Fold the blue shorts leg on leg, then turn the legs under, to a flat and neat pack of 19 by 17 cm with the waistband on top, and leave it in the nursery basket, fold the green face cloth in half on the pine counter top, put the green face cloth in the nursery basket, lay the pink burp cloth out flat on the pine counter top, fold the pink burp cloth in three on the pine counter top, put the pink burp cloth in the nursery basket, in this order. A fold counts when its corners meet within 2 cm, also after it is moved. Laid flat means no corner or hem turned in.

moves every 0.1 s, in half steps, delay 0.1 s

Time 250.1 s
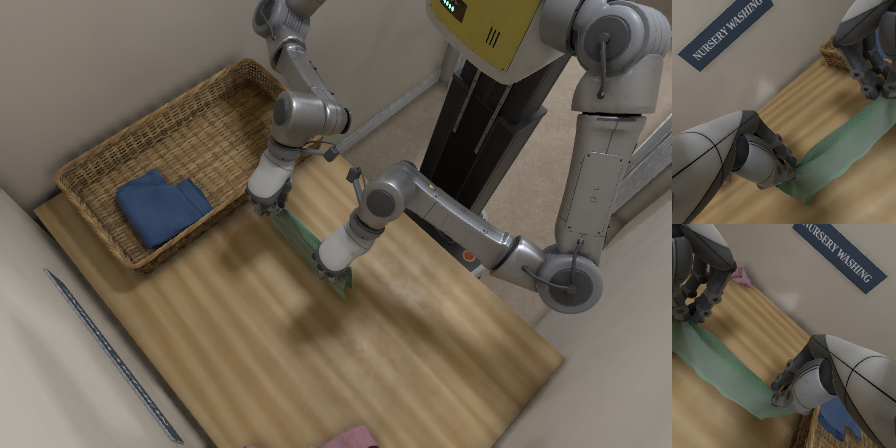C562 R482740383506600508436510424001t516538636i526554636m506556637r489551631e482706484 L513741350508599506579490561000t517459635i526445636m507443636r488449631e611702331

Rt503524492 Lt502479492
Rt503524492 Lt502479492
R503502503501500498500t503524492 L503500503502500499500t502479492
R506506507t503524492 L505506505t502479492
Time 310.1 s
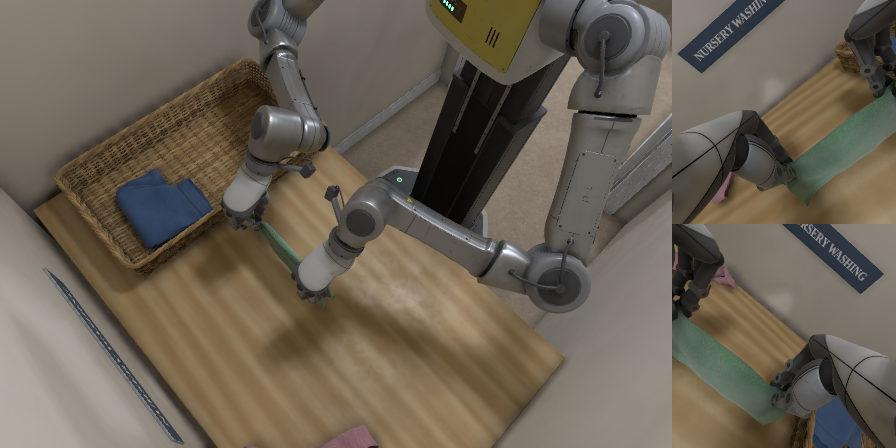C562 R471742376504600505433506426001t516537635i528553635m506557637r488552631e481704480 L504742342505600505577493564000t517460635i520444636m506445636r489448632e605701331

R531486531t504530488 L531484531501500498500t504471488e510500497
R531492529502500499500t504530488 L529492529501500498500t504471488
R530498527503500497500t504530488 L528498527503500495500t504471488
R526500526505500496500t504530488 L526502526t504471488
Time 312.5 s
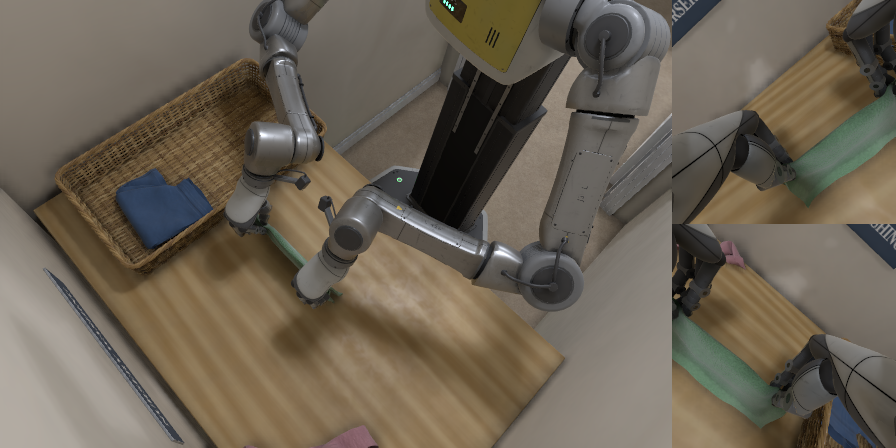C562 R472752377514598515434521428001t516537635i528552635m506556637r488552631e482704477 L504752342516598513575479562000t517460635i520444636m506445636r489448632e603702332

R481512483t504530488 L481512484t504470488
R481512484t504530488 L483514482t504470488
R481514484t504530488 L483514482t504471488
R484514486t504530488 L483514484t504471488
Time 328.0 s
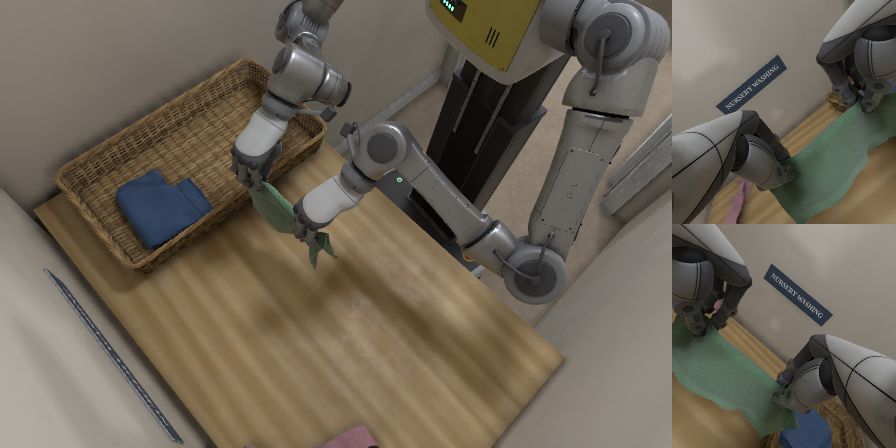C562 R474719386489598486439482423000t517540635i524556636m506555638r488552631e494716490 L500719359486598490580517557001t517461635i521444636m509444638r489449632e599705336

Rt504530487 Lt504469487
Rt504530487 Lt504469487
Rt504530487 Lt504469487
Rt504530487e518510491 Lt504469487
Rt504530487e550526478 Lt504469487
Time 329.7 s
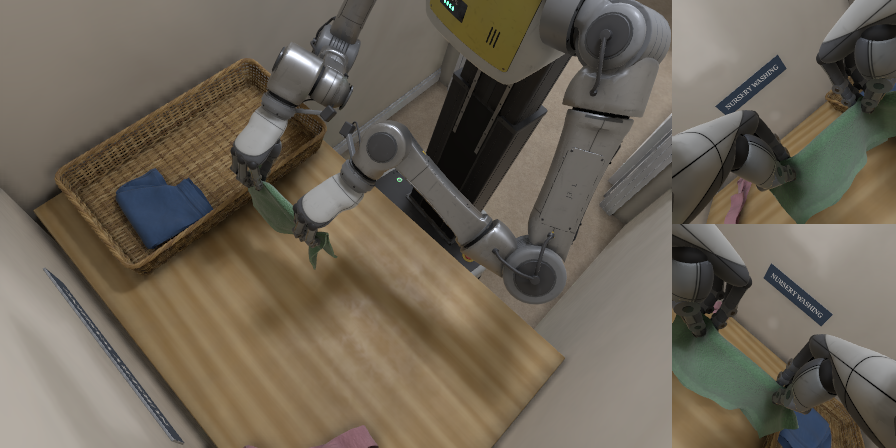C562 R474719386489598486439482423000t517540635i524556636m506555638r488552631e513725482 L499719360486599490580517557001t517461635i521444636m509444638r489449632e598705336

R479496545t504530487e481496536 L479494545500504500500t504469487
R477496550500502500500t504530487e504504528 L477494550500506500500t504469487
R478494554500504500500t504530487 L477496552498506501500t504469487
R476494556t504530487 L476496556500506500500t504469487e456502522
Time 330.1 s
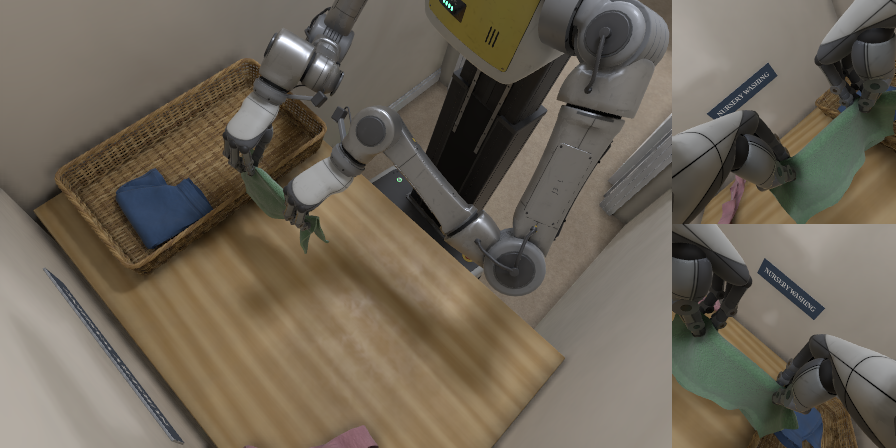C562 R469719396489598486438482424000t517540635i524556636m506555638r488552631e510724490 L495719369486599491582517554001t517461635i521444636m509444638r489449632e591706340

R473496559500504500500t504530487 L473494559501506502500t504469487
R470496558t504530487 L473496559500508500500t504469487
R472496557502504499500t504530487 L472496557500508500500t504469487
R474494555t504530487 L476496554500506500500t504469487
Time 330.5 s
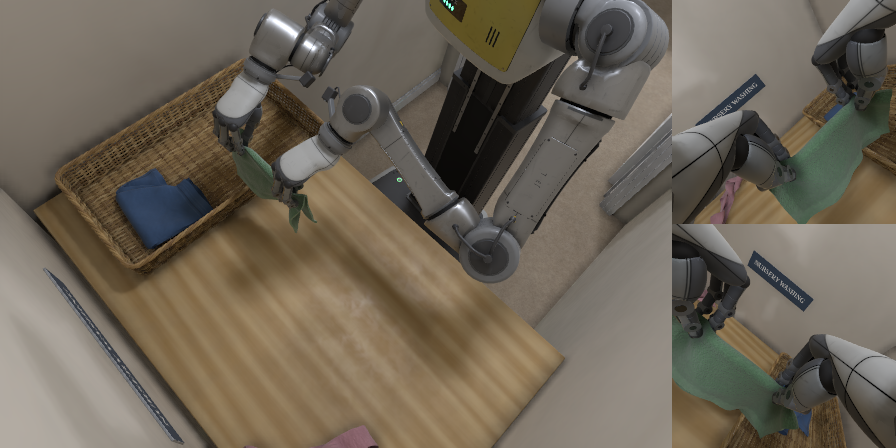C562 R463718408489598486436482425000t517540635i524556636m506555638r488552631e510724499 L488718381485599491585517550001t517461635i521444636m509444638r489449632e582707346

R479496551500504500500t504530487 L478496550501506502500t504469487e461496525
R482496547t504530487 L479494545501506502500t504469487
R483496538t504530487 L484496540t504469487
R489496526t504530487 L489496528500504500500t504469487
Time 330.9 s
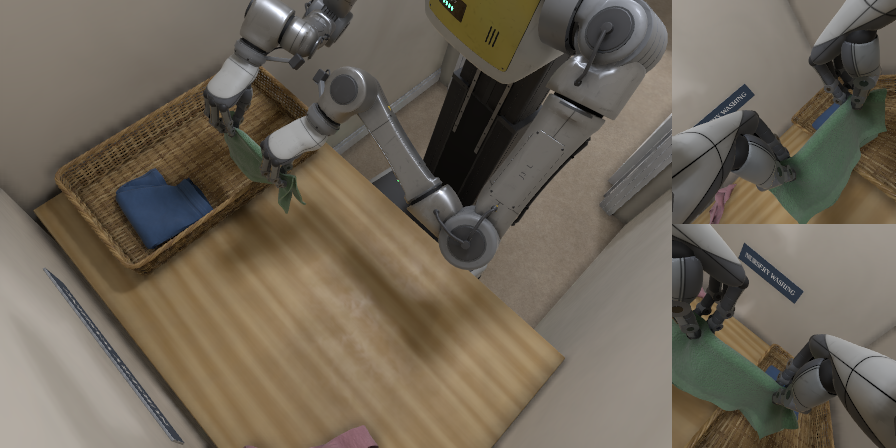C562 R458718418489598487434482427000t517540635i524556636m506555638r488552631e509724507 L483718391485598492587518547001t517461635i521444636m509444638r489449632e574707352

R495498514500502500500t504530487 Lt504469487
Rt504530487 Lt504469487
Rt504530487 Lt504469487
Rt504530487 L504498499t504469487
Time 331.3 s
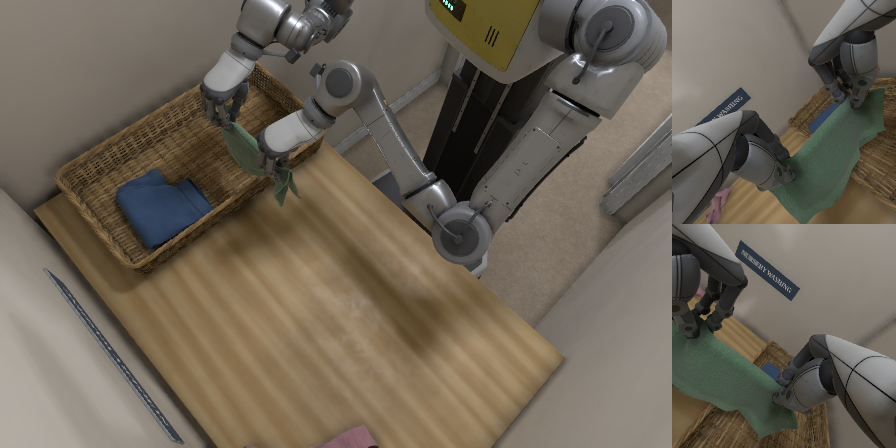C562 R456718421489598487434482427000t517540635i524556636m506555638r488552631e509723511 L482718394485598492587517546001t517461635i521444636m509444638r489449632e571706354

Rt504530487 Lt504469487
Rt504530487 Lt504469487
R504498499t504530487 Lt504469487
Rt504530487 Lt504469487
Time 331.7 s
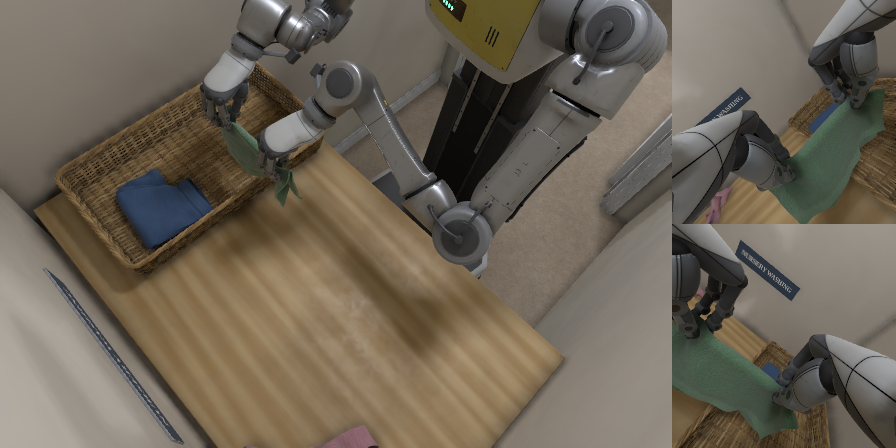C562 R456718421489598487434482427000t517540635i524556636m506555638r488552631e509723510 L482718394485598492587517546001t517461635i521444636m509444638r489449632e571707354

Rt504530487 Lt504469487
Rt504530487 Lt504469487
Rt504530487 Lt504469487
Rt504530487 Lt504469487
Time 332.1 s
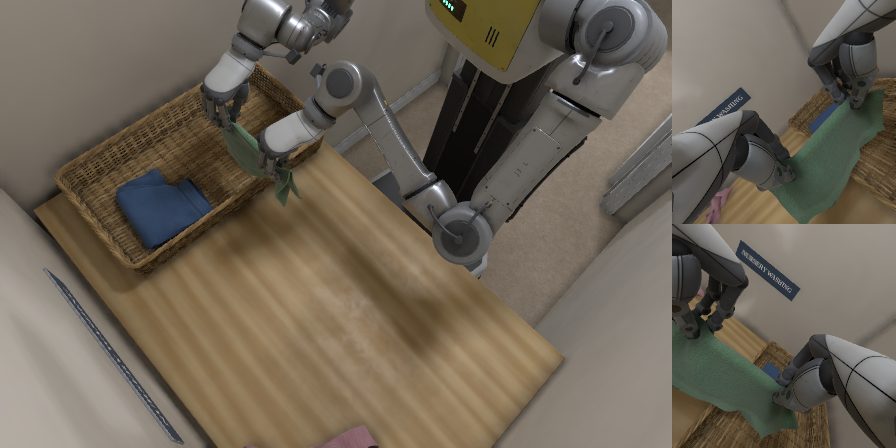C562 R456718421489598487434482427000t517540635i524556636m506555638r488552631e509723510 L482718394485598492587517546001t517461635i521444636m509444638r489449632e571707354

Rt504530487 Lt504469487
Rt504530487 Lt504469487
Rt504530487 Lt504469487
Rt504530487 Lt504469487
Rt504530487 Lt504469487
Rt504530487 Lt504469487
Rt504530487 Lt504469487
Rt504530487e517510479 Lt504469487
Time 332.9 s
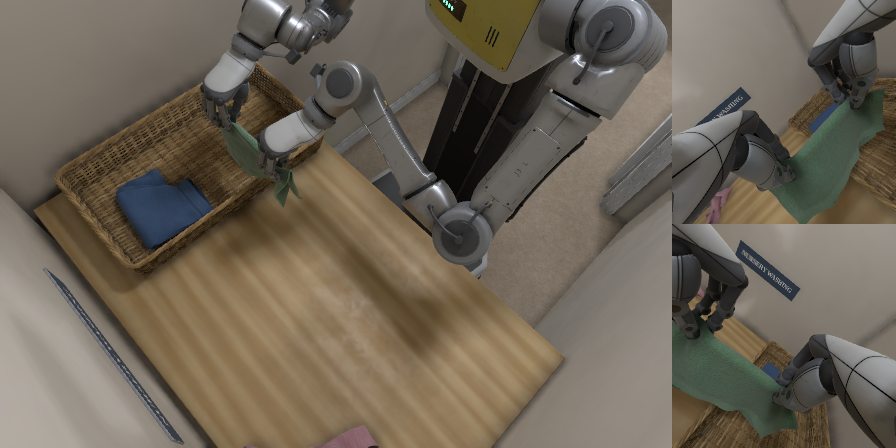C562 R456718421489598487434482427000t517540635i524556636m506555638r488552631e509723510 L482718394485598492587517546001t517461635i521444636m509444638r489449632e571707354

Rt504530487e540522451 Lt504469487
Rt504530487e554526433 Lt504469487
Rt504530487e554522427 Lt504469487
Rt504530487e554516425 Lt504469487
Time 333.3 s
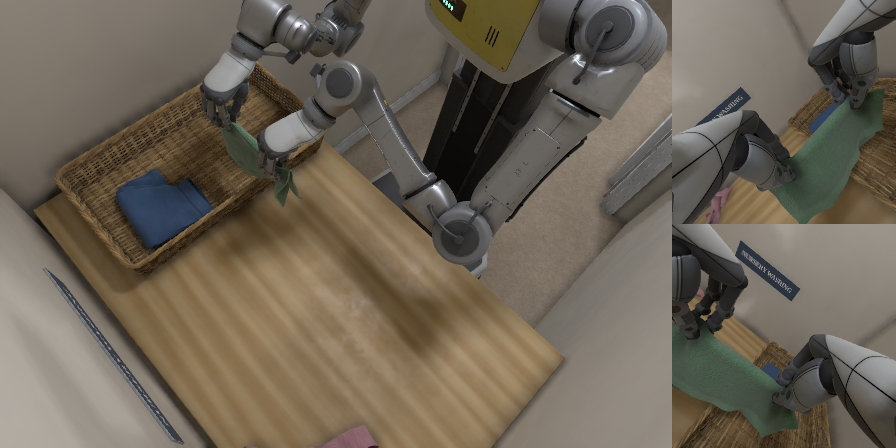C562 R456718421489598486434482427000t517540635i524556636m506555638r488552631e516727502 L482718394485598492587517546001t517461635i521444636m509444638r489449632e571707354

R504498499t504530487e552510425 Lt504469487
Rt504530487e535504447 Lt504469487
Rt504530487 Lt504469487
Rt504530487 Lt504469487
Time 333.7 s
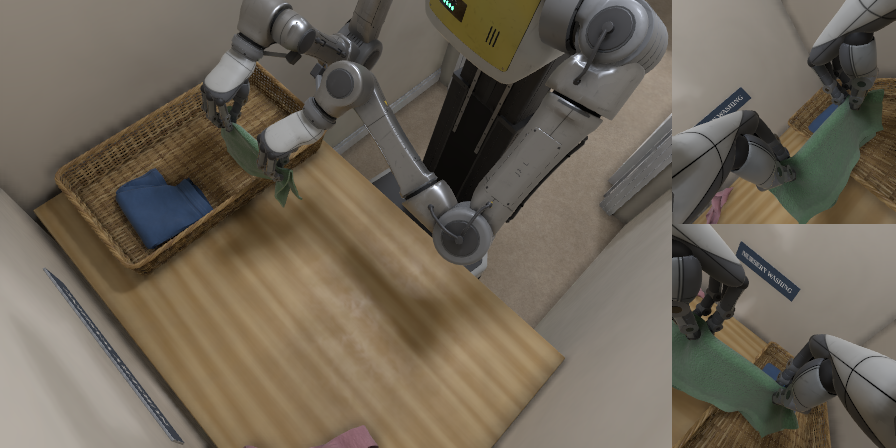C562 R457718421489598486434482427000t517540635i524556636m506555638r488552631e527729489 L482718394485598492587517546001t517461635i521444636m509444638r489449632e571706354

Rt504530487 Lt504469487
Rt504530487 Lt504469487
Rt504530487 Lt504469487
Rt504530487 Lt504469487
Rt504530487 Lt504469487
Rt504530487 Lt504469487
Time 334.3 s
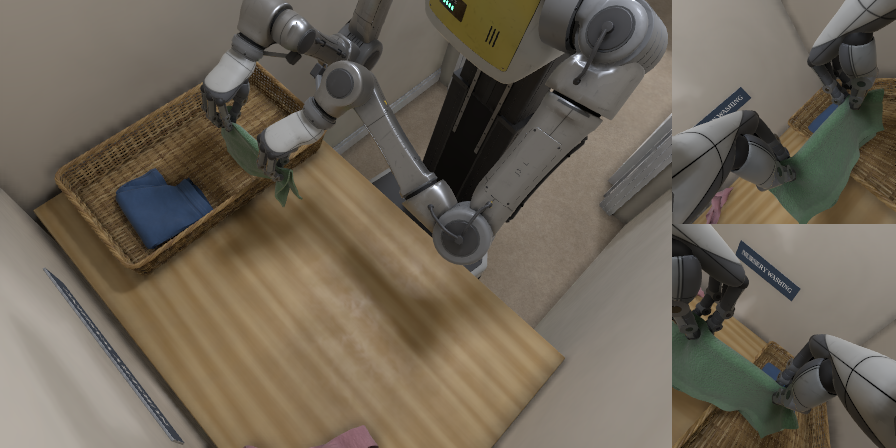C562 R456718421489598487434482427000t517540635i524556636m506555638r488552631e527729488 L482718394485598492587517546001t517461635i521444636m509444638r489449632e571706354

R494498510t504530487e485498514 L494498510t504469487
R484498523t504530487e468496542 L484498523t504469487
R475498536t504530487e457492562 L475498538t504469487
R471498543t504530487e455488571 L472500543t504469487
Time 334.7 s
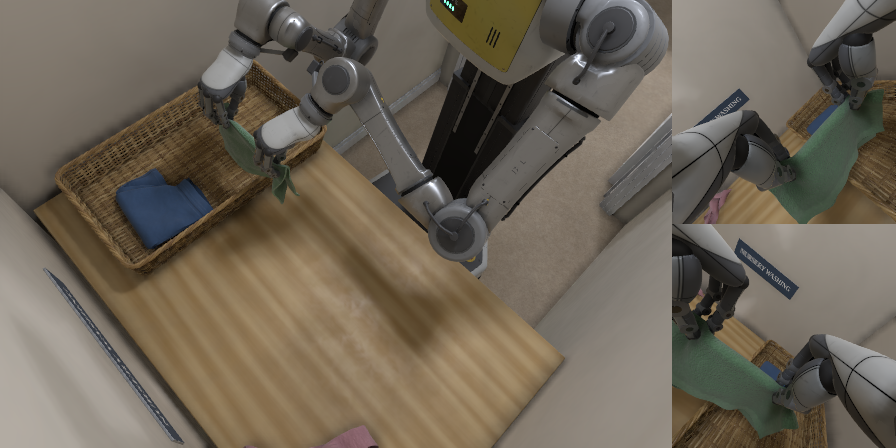C562 R454718423488598487434483427000t517540635i524556636m506555638r488552631e524729492 L479718397485598492587517546001t517461635i521444636m509444638r489449632e569706356

R469498546t504530487e465488562 L471498545t504469487
R470498548500500500500t504530487 L469498546t504469487
R472498549t504530487 L470498548502500499500t504469487
R472498549502500499500t504530487 L472498549t504469487e463488539
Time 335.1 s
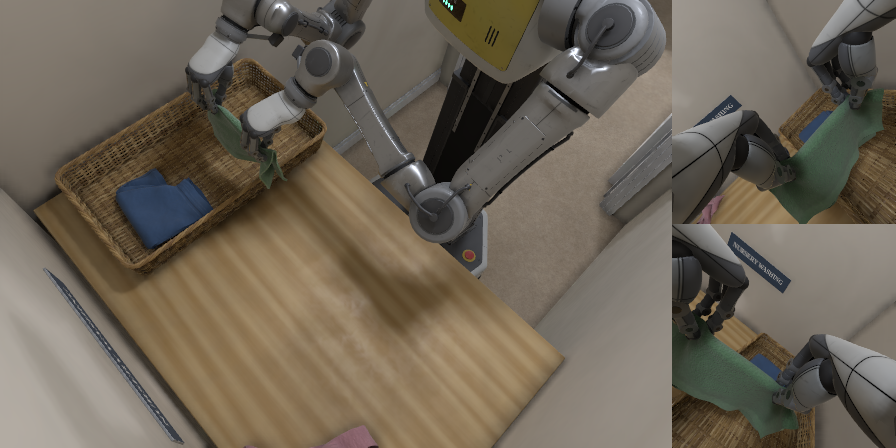C562 R447718433489598487434483427000t517540635i524556636m506555638r488552631e517727505 L472718407485599492587517546001t517461635i521444636m509444638r489449632e561705363

R473500551t504530487 L473500551t504469487e465488539
R473500551502500499500t504530487 L475500551502500499500t504469487e468488540
R476500548t504530487 L478500550t504469487e469490540
R482500547501500498500t504530487 L482500547501500498500t504469487e469482531
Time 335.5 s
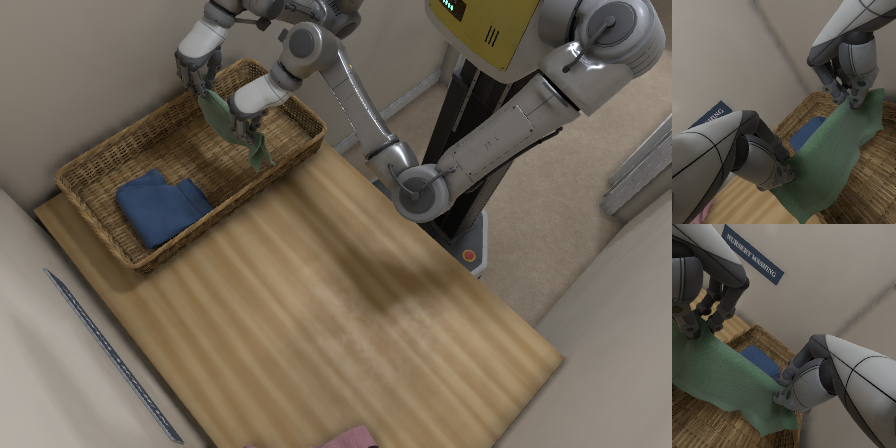C562 R440718444489599488434484427000t517540635i524556636m506555638r488552631e515725513 L466718418486599493587515546001t517461635i521444636m509444638r489449632e554703372

R487502543503500497500t504530487 L487502543t504469487e466474518
R490502538t504530487 L490500538501500498500t504469487e467466507
R495502535504500499500t504530487 L495502533t504469487e472472506
R500502529503500497500t504530487 L500502529503502497500t504469487e479478508
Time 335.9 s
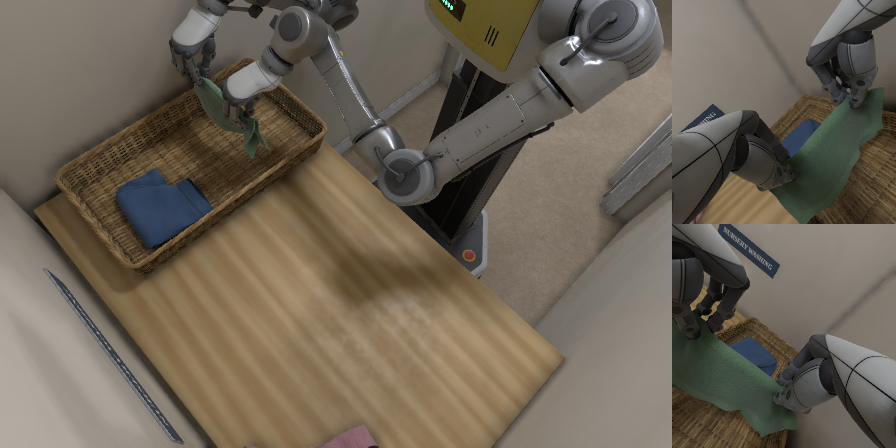C562 R437719453491599489434486427000t517540635i524556636m506555638r488552631e513723519 L462719427488599493588513546001t517461635i521444636m509444638r489449632e547698377

R507504525503500497500t504531487 L507504525t504469487e485486506
R510504520503500497500t504531487 L512502520503500497500t504469487e488488501
R514510515505500496500t504531487 L515510517503500495500t504469487e489486497
R516516512507500496500t504530487 L516518514504500493500t504469487e490484493
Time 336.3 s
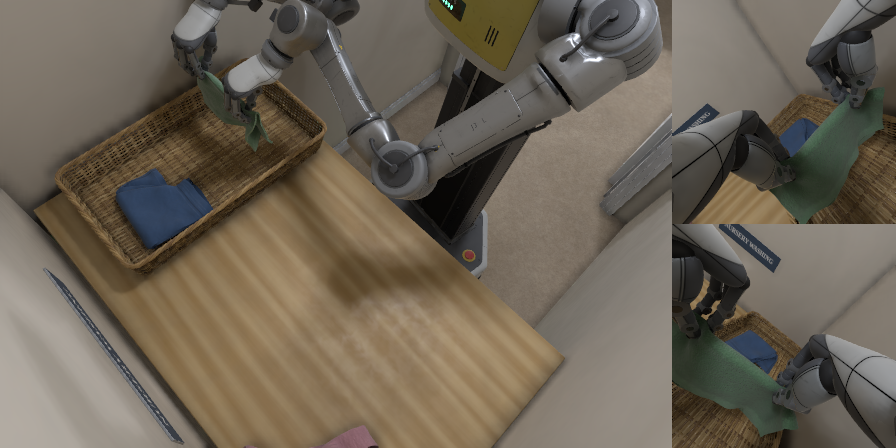C562 R438721458493599492433489426000t517540635i524556636m506555638r488552631e514723523 L463720432491599495588510546001t517461635i521444636m509444638r489449632e544695378

R518526512509500493500t504530487 L516526512506500490500t504469487e489482489
R518534514508500492500t504531487 L516532512506500490500t504469487e489482489
R516536514508500492500t504531487 L516536512506500490500t504469487e489482491
R516534512509500493500t504531487 L516536512506500490500t504469487e489482491
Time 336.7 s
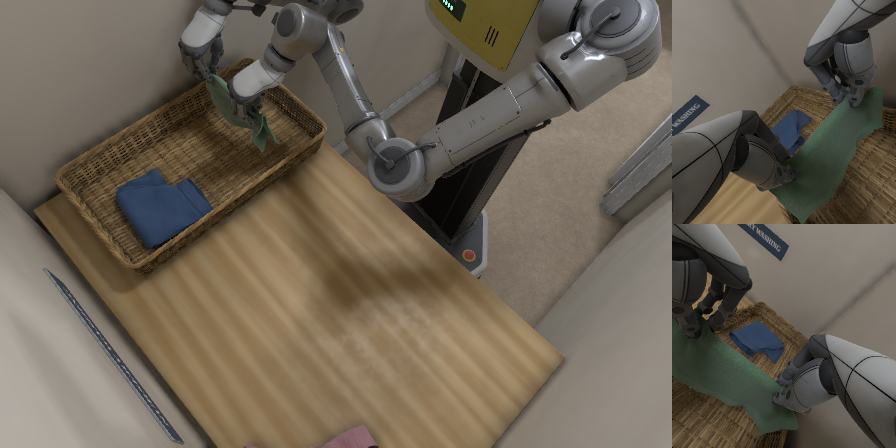C562 R441727461498600498433497426000t517540635i524556636m506555638r488552631e517723525 L466727435497600498588503547001t517461635i521444636m509444638r489449632e542691376

R515532510509500493500t504531487 L516532512506500490500t504469487e489480491
R513528509507500494500t504531487 L515526508506502490500t504469487e487478491
R510518506505500495500t504531487 L510518506t504469487e490484494
Rt504531487 L504506501501500498500t504469487e496492499
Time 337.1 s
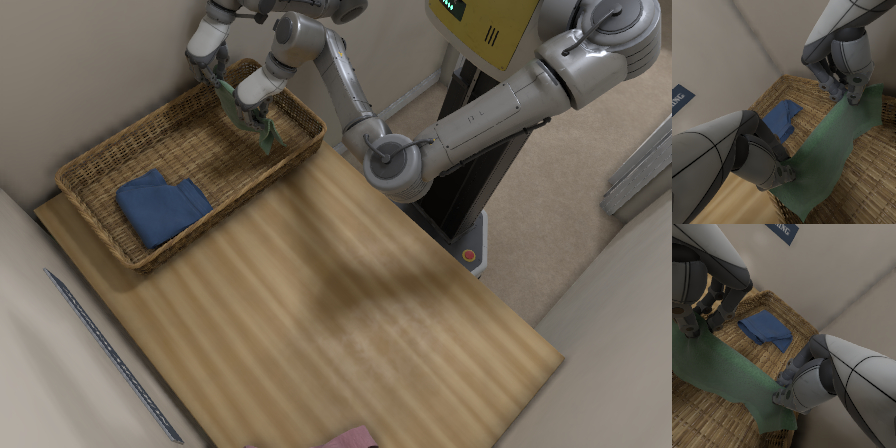C562 R444734464503600503433504426000t517540635i524556636m506555637r488552631e519723527 L469734437504600502589495546001t517461635i521444635m509444638r489449632e539687374

Rt504531487 Lt504469487e498498501
Rt504531487 Lt504469487
Rt504531487 Lt504469487
Rt504531487 Lt504469487
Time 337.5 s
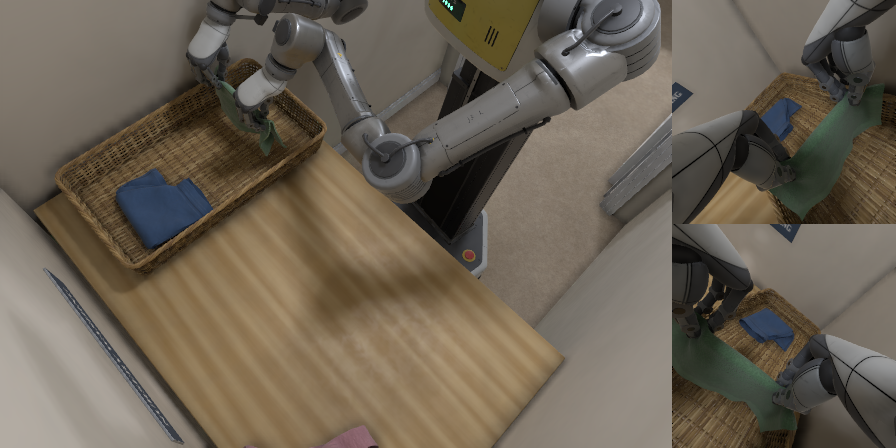C562 R444735464504600504433505426000t517540635i524556636m506555637r488552631e519723527 L469734437505600502588495546001t517461635i521444635m509444638r489449632e539686373

Rt504531487 Lt504469487
Rt504531487 L506498498t504469487
Rt504531487 Lt504469487
Rt504531487 Lt504469487
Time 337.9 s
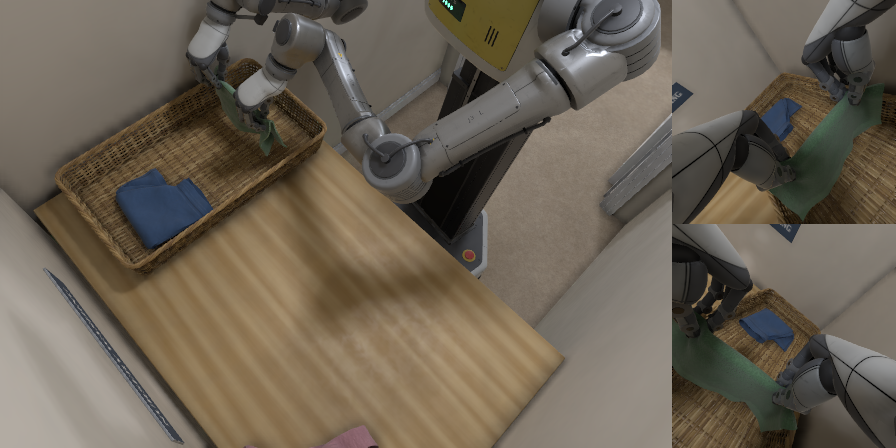C562 R444735464504600503433505426000t517540635i524556636m506555637r488552631e519723527 L470734437505600502588495546001t517461635i521444635m509444638r489449632e539686373

Rt504531487 Lt504469487
Rt504531487 Lt504469487
Rt504531487 Lt504469487
Rt504531487 Lt504469487
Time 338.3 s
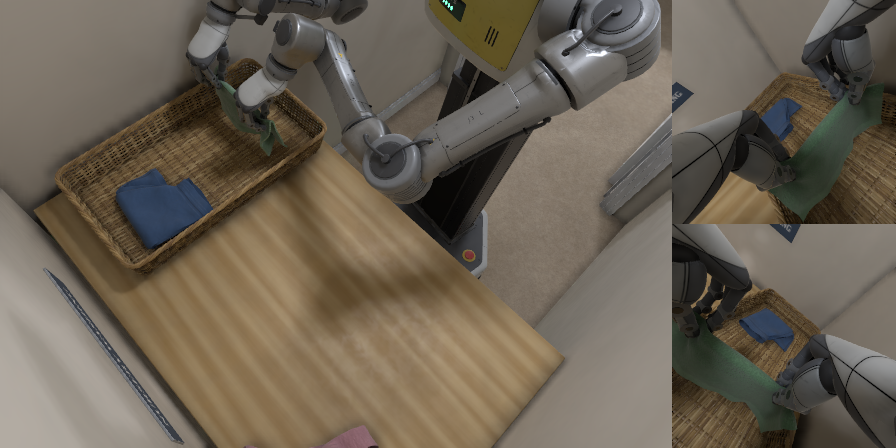C562 R444734464504600503433505426000t517540635i524556636m506555637r488552631e519723527 L470734437505600502588495546001t517461635i521444635m509444638r489449632e539687373

Rt504531487 Lt504469487
Rt504531487 Lt504469487
Rt504531487 Lt504469487
R504500501502500499500t504531487 L502500501502500499500t504469487
R503506503504500499500t504531487 L503506503503498497500t504469487e492490502
R504510505503500497500t504531487 L504510505503498495500t504469487e490484501
R504512505505498495500t504531487 L504512505503496495500t504469487e488484503
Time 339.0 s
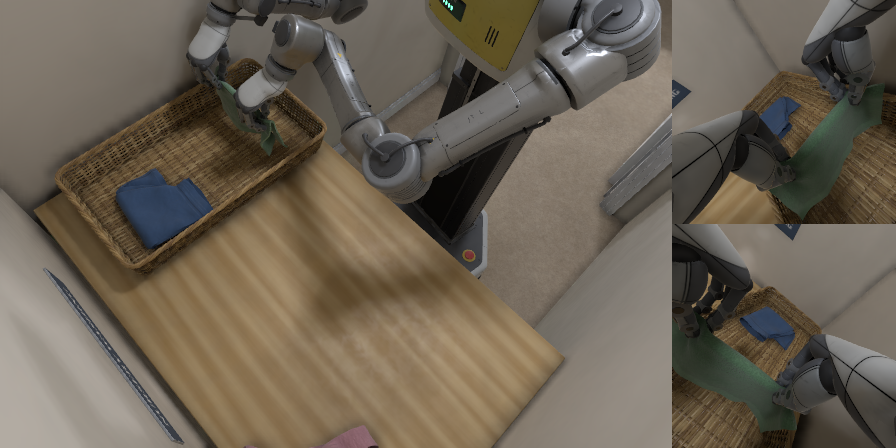C562 R444736465505600505433507426000t517540635i524555636m506555637r488552631e519723527 L470736438506600504588493547001t517461635i521444635m509444638r489449632e539686373

R503512503505498495500t504531487 L503512503503496495500t504469487e490486503
R503514503505498496500t504531487 L503512503503498495500t504469487e490486503
R502514501505500496500t504531487 L502512501504498493500t504469487e490486503
R502514501505500496500t504531487 L500514500504498493500t504469487e490486503
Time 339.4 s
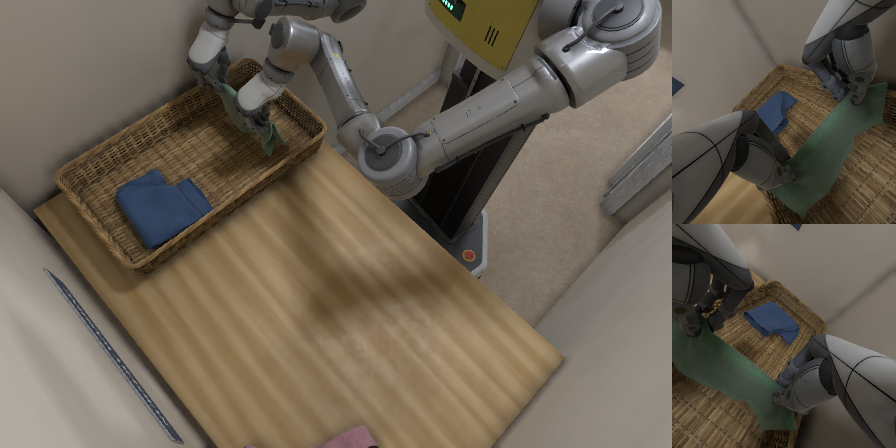C562 R444739466508599509435512425000t517540635i524555636m506555637r488552631e519723528 L470739439510599506587488548001t517461635i521444635m509444638r489449632e537683374

R499516498505500496500t504531487 L499516498503500495500t504469487e492486500
R496516495505500496500t504531487 L499516496503500495500t504469487e491486498
R491516490505500496500t504531487 L493516491503500495500t504469487e489480497
R487516485503500497500t504531487 L487516485503500495500t504469487e491482496
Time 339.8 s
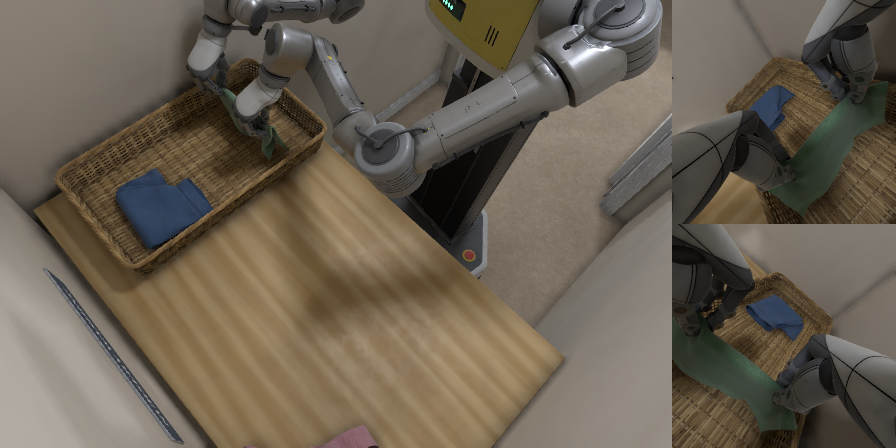C562 R443743465511599512435517426000t517540635i524555636m506555637r488552631e517723527 L469743439515599508586483549001t517461635i521444635m509444638r489449632e535680373

R485514483503500497500t504531487 L484514481503500497500t504469487e496492499
R484512481t504531487 L484512481t504469487e498498501
R484510481502500499500t504531487 L484510481502500499500t504469487
R482508480t504531487 L484510481t504469487
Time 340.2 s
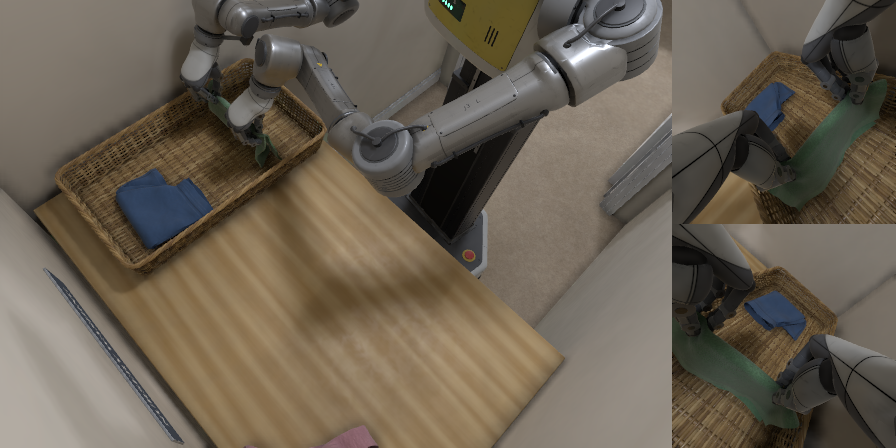C562 R440746462513598515435520426000t517540635i524555636m506555637r488552631e514722523 L465746435517598510585481549001t517461635i521445635m509444638r489449632e534678373

R482508480t504531487 L482508480501500498500t504469487
R482508480500500500500t504531487 L481508478t504469487
R482508480t504531487 L481508478t504469487
R482508480t504531487 L482510480t504469487
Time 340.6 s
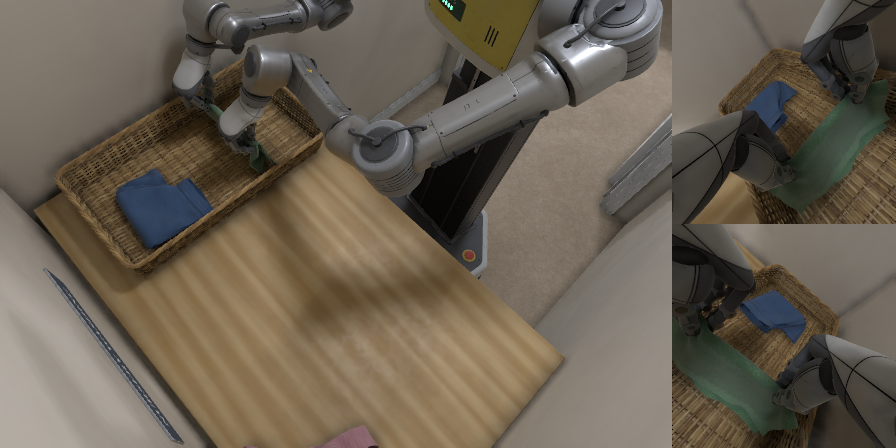C562 R435749458514598515435520426000t517540635i524555636m506555637r488552631e510722519 L461748431519598510585479548001t517461635i521445635m509444638r489449632e534678372

R482510480t504531487 L483510482t504469487e493488504
R483512482t504531487 L482512480t504469487e486476502
R482512480t504531487 L482512480t504469487e484470502
R483512482t504531487 L483512482t504469487e485470504
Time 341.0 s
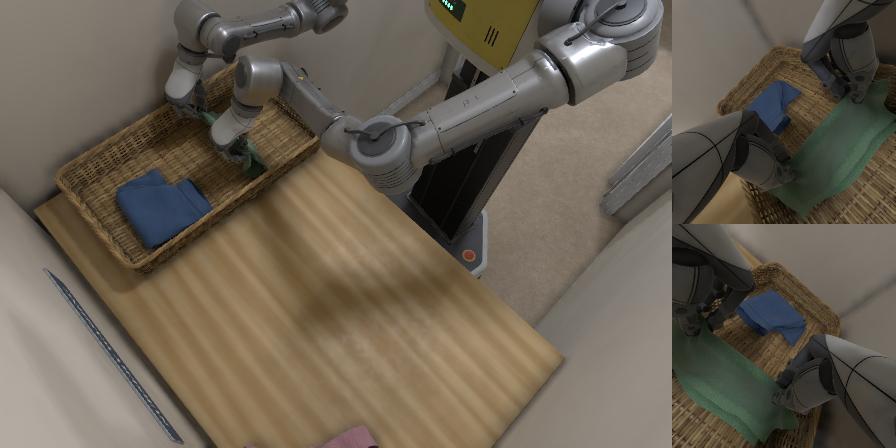C562 R431751453514598515435520426000t517540635i524555636m506555637r488552631e506721515 L457751427518598510585479548001t517461635i521445635m509444638r489449632e532675373

R484512481t504531487 L484512481t504469487e490480507
R485514483t504531487 L484514481t504469487e496496509
R485514483t504531487 L485514483t504469487e501502510
R487514483t504531487 L487514483t504469487
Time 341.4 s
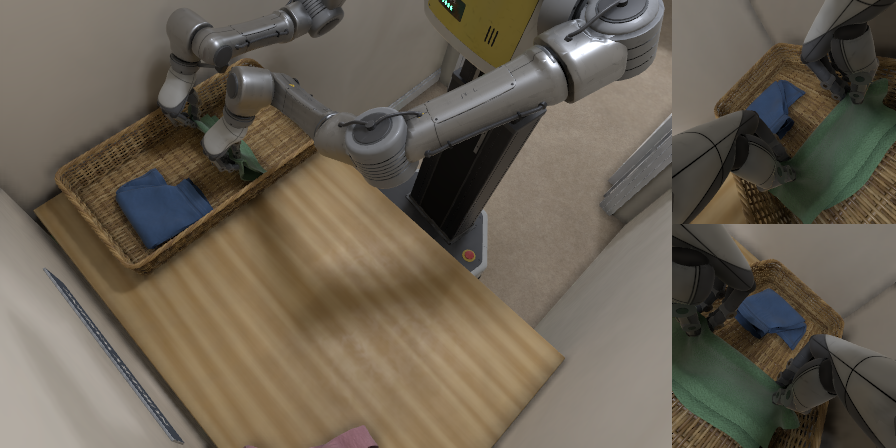C562 R427755450514598515435521426000t517540635i524555636m506555637r488552631e504720512 L453755423519598510585479548001t517461635i521445635m509444638r489449632e530671373

R487514483t504531487 L487514483t504469487
R488516487t504531487 L487516485t504469487
R488516487t504531487 L490516486t504469487
R488514487t504531487 L490516486t504469487
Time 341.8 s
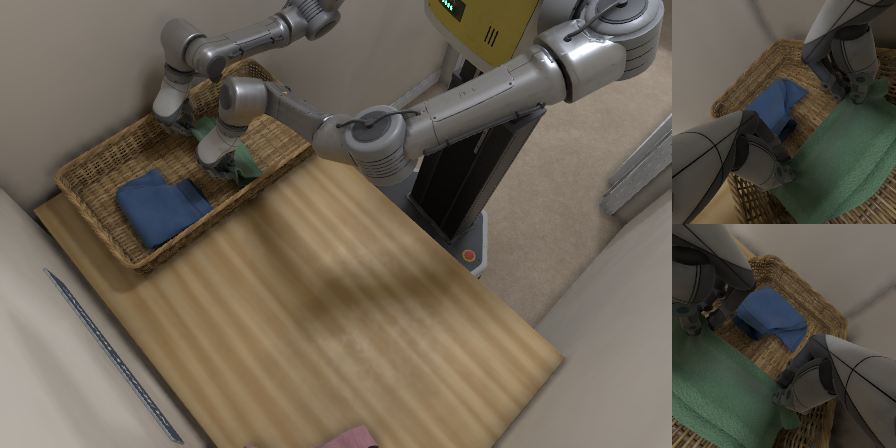C562 R424759446514598515435520426000t517540635i524555636m506555637r488552631e502720508 L449758420519598510585479548001t517461635i521445635m509444638r489449632e530673376

R490514488t504531487 L490516486t504469487
R491514490t504531487 L490514488t504469487
R490512488t504531487 L493514490t504469487
R490512488t504531487 L493512490t504469487
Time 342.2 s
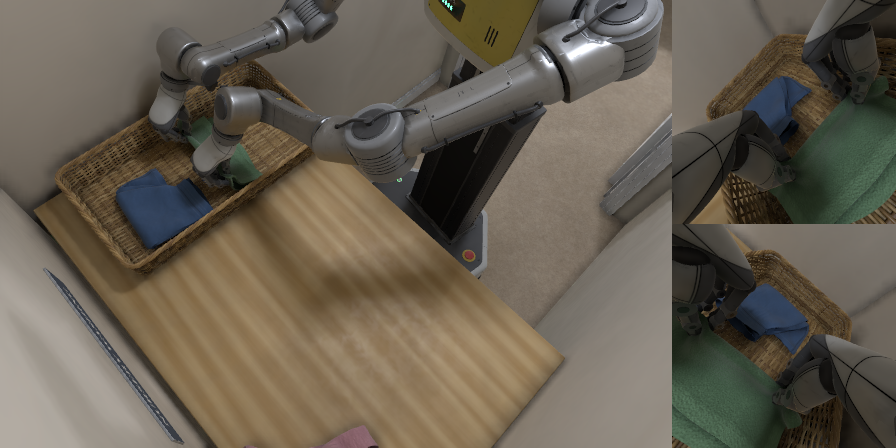C562 R421762444514598515435520426000t517540635i524555636m506555637r488552631e500719506 L446762417519598510585479548001t517461635i521445635m509444638r489449632e530675378

R493512491t504531487 L493512490t504469487
R496512493t504531487 L495510491t504469487
R496510493t504531487 L496510493t504469487
R496508493t504531487 L496510493t504469487
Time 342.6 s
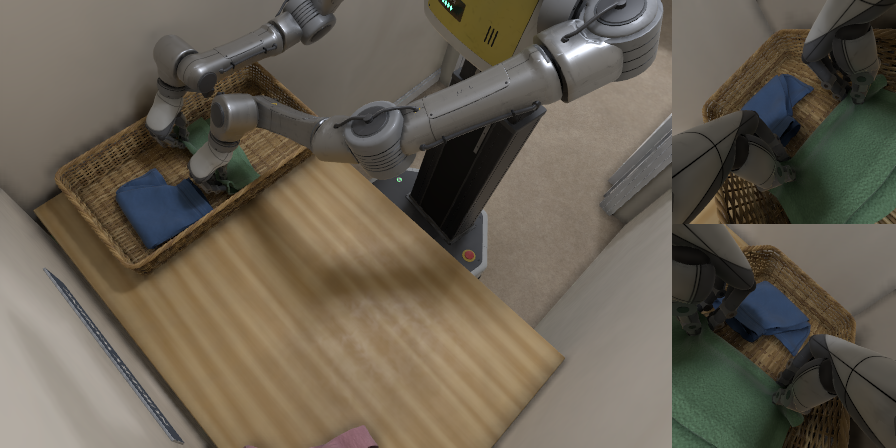C562 R419766442514598515435520426000t517540635i524555636m506555637r488552631e499719503 L444765415519598510585479548001t517461635i521445635m509444638r489449632e531676381

R496504495t504531487 Lt504469487
Rt504531487 Lt504469487
Rt504531487 Lt504469487
Rt504531487 L504498499t504469487
Rt504531487 Lt504469487
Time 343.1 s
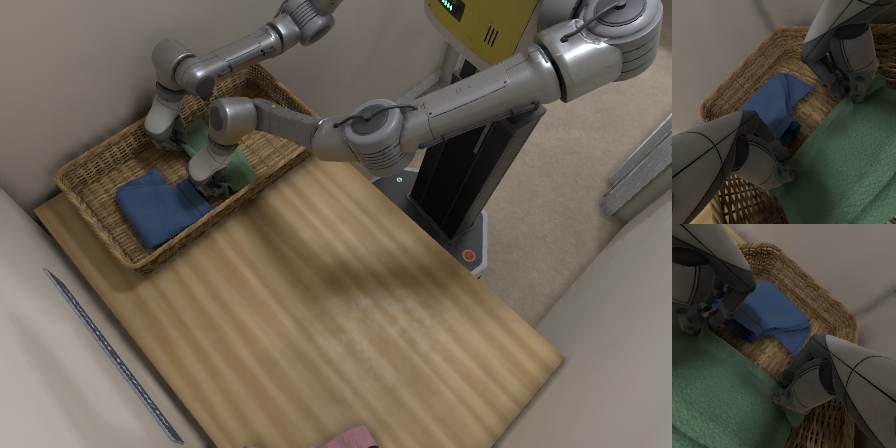C562 R418767441514598515435520426000t517540635i524555636m506555637r488552631e498718502 L444767414518598510585479548001t517461635i521445635m509444638r489449632e531677383

Rt504531487 Lt504469487
R504494501t504531487 L504492501t504469487
R507488504500498500500t504531487 L507488504500498500500t504469487
R510484507t504531487 L512484505500496500500t504469487
R512482507500498500500t504531487 L514482506500496500500t504469487
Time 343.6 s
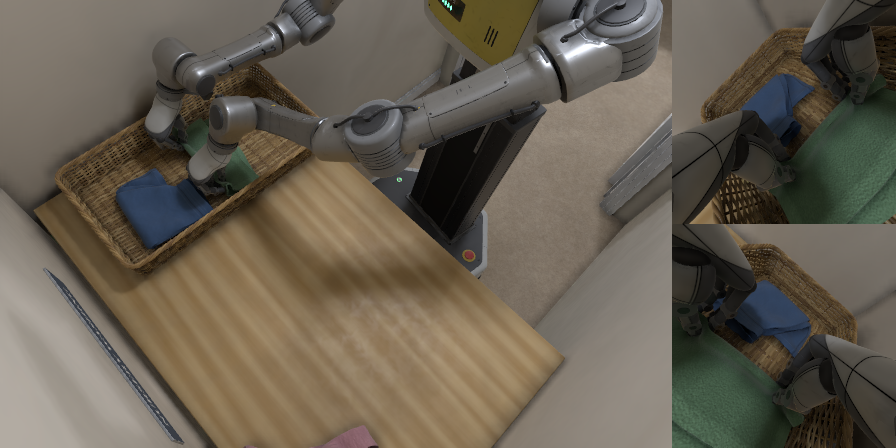C562 R419766441514598515436520426000t517540635i524555636m506555637r488552631e498718503 L444766415518598510585479549001t517461635i521445635m509444638r489449632e531677382

R513480509t504531487 L515480508t504469487
R513480511502498499500t504531487 L515480510500498500500t504469487
R514480513t504531487 L515480510t504469487
R516478512t504531487 L516478512500498500500t504469487e495486491
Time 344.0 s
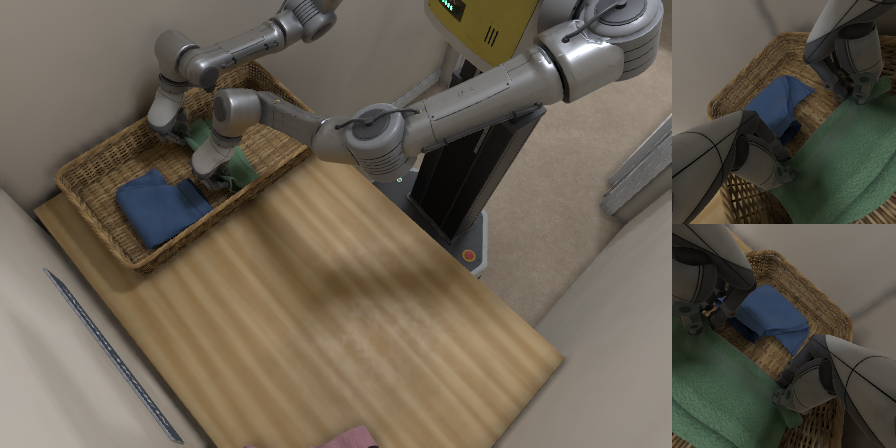C562 R421762443513598515437520425000t517540635i524555636m506555637r488552631e499719505 L446762417518598511584479551001t517461635i521445635m509444638r489449632e531676379

R518476512t504531487 L516476514t504469487
R518476514t504531487 L518476514t504469487
R519478516t504531487 L520478513t504469487
R519478516t504531487 L521478515t504469487
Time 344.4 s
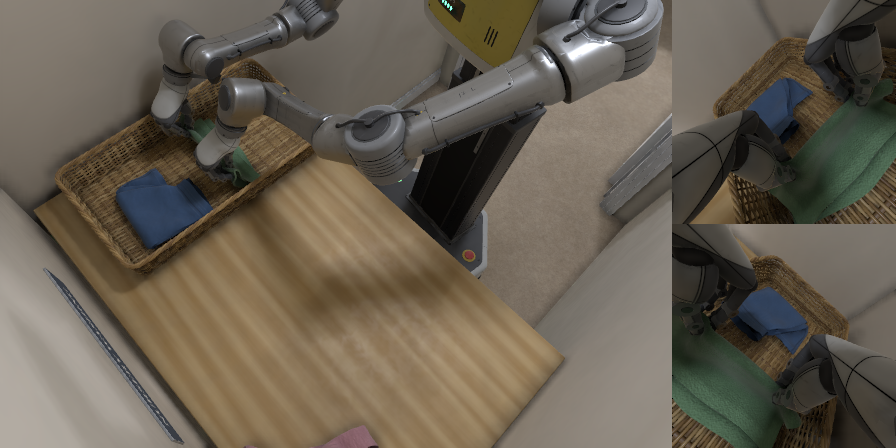C562 R424758446513598516437520425000t517540635i524555636m506555637r488552631e501720509 L449758420517598511583480552001t517461635i521445635m509444638r489449632e530673376

R519478516t504531487 L519478517t504469487
R519478516t504531487 L519478516t504469487
R521480517t504531487 L521480515t504469487
R521480515t504531487 L521482517t504469487
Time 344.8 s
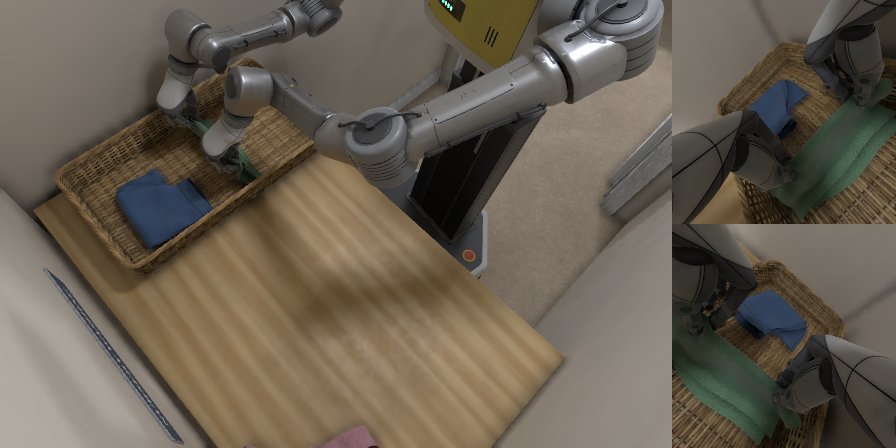C562 R427754450513598516437520425000t517540635i524555636m506555637r488552631e503720512 L453754423517598511583480552001t517461635i521445635m509444638r489449632e530672374

R521482515t504531487 L521482517t504469487
R521484517t504531487 L521482517t504469487
R519484517t504531487 L521484515t504469487e496490499
R519486516t504531487 L519486516t504469487
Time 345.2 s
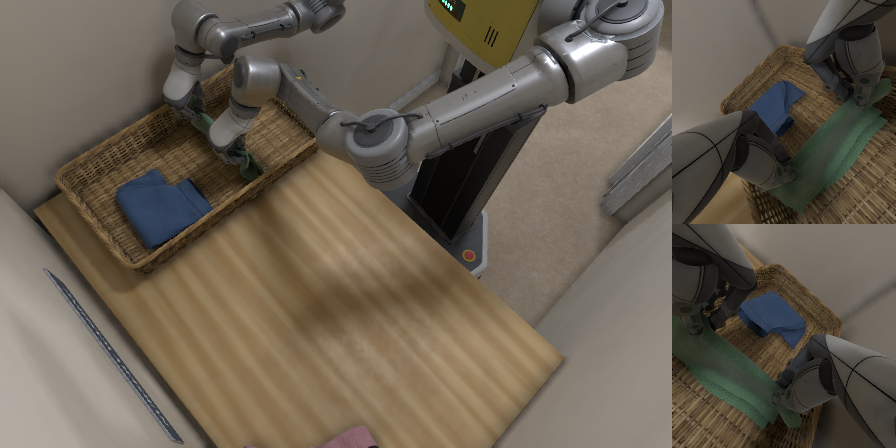C562 R431750453513598516437520425000t517540635i524555636m506555637r488552631e505721516 L457750427517598511583480552001t517461635i521445635m509444638r489449632e530671372

R516486514t504531487 L518488514t504469487
R516488512t504531487 L518488512t504469487
R515490510t504531487 L515490510t504469487
R515492508t504531487 L513490509t504469487
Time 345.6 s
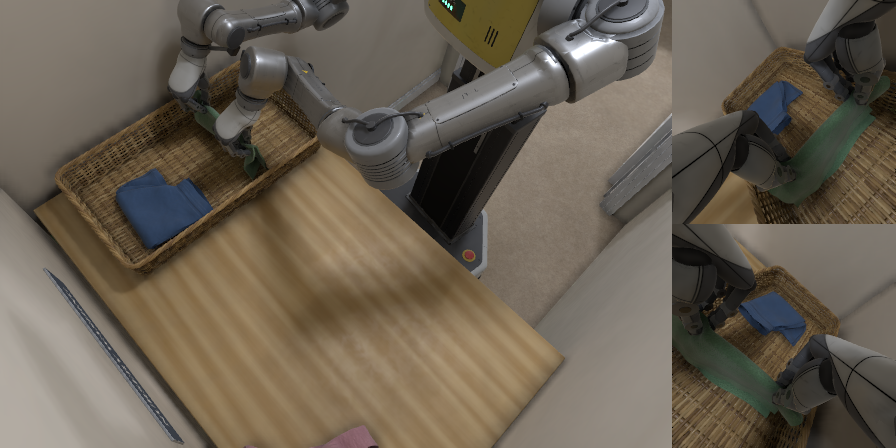C562 R434748457513598516437521425000t517540635i524555636m506555637r488552631e507721519 L460748430518598511583479552001t517461635i521445635m509444638r489449632e530670372

R510492506t504531487 L510494506t504469487
Rt504531487 L505496503t504469487
Rt504531487 Lt504469487
R502498499t504531487 Lt504469487
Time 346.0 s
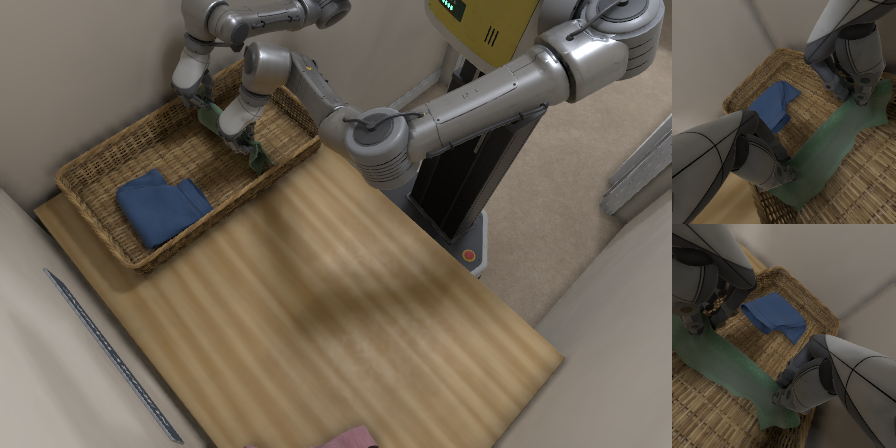C562 R436747458513598516437521425000t517540635i524555636m506555637r488552631e508721520 L461747431518598511583479552001t517461635i521445635m509444638r489449632e530670372

Rt504531487 Lt504469487
Rt504531487 Lt504469487
Rt504531487 Lt504469487
Rt504531487 Lt504469487
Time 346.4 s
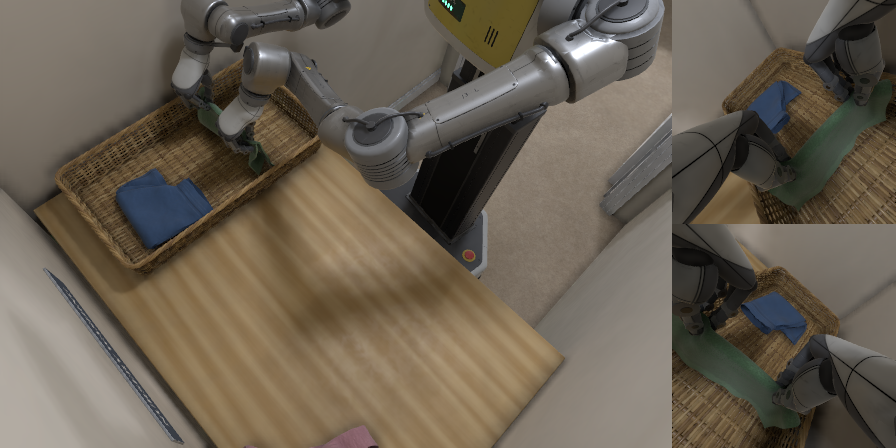C562 R436747458514598516437521425000t517540635i524555636m506555637r488552631e508721520 L461747431518598511583479552001t517461635i521445635m509444638r489449632e530669372

Rt504531487 L504498499t504469487
Rt504531487 Lt504469487
Rt504531487 Lt504469487
Rt504531487 Lt504469487
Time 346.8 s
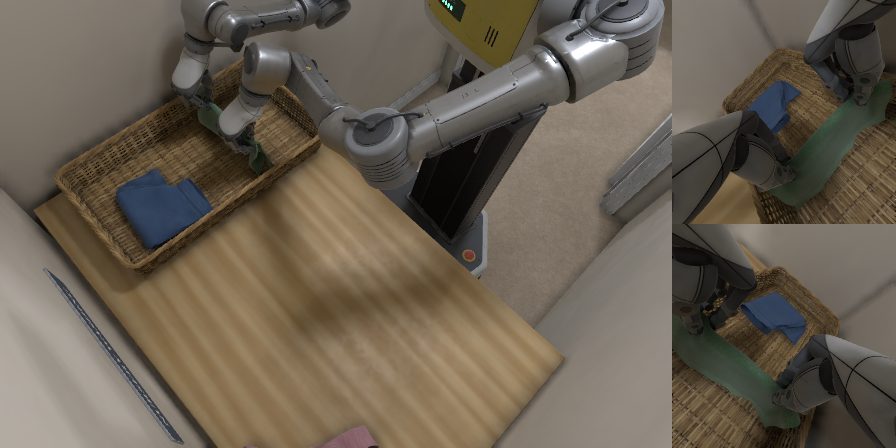C562 R436747458514598516437521425000t517540635i524555636m506555637r488552631e508721520 L461747431518598511583479551001t517461635i521445635m509444638r489449632e530670372

Rt504531487 Lt504469487
Rt504531487 Lt504469487
Rt504531487 Lt504469487
Rt504531487 Lt504469487
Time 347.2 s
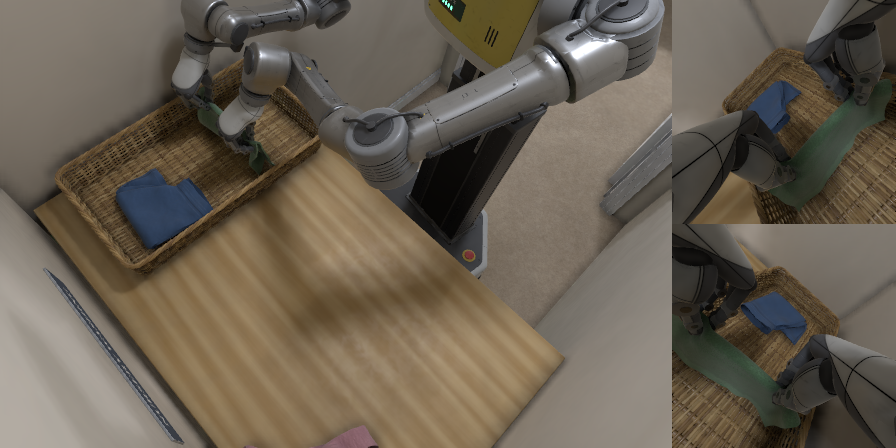C562 R436747458514598516437521425000t517540635i524555636m506555637r488552631e508721520 L461747431518598511583479552001t517461635i521445635m509444638r489449632e530670372

Rt504531487 Lt504469487
Rt504531487 Lt504469487
Rt504531487 Lt504469487
Rt504531487 Lt504469487
Rt504531487 Lt504469487
Rt504531487 Lt504469487
Rt504531487 Lt504469487
R502498499t504531487 L502498499t504469487
R499502496t504531487 L499502496t504469487
R496504493t504531487 L496506493t504469487
R493508490t504531487 L493508490t504469487
